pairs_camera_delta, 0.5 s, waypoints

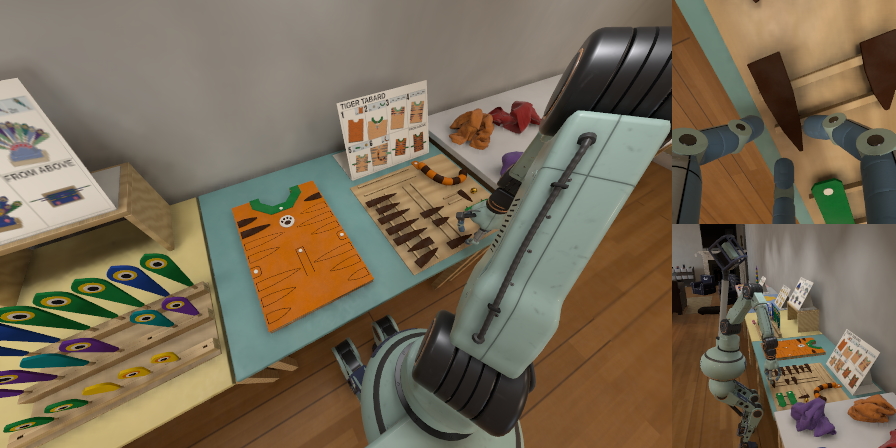R 448 35 750, 0 56 83, 41 -76 51, 38, tips 0 -27 147, 24 13 147, -24 14 147. Base. Head -28 55. Camera 692, 0 -57 -82

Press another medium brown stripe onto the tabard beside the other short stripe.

position x=-3 y=+19 z=+25 rotation rx=-0.1 ry=+0.0 rz=+0.0 grip=+1 thumb thumb_x=+0 thumb_y=+0 thumb_z=+0 index index_x=+0 index_y=+0 index_z=+0 middle middle_x=-1 middle_y=+0 middle_z=+0 | base forward=+0 left=+0 turn_left=+0.0
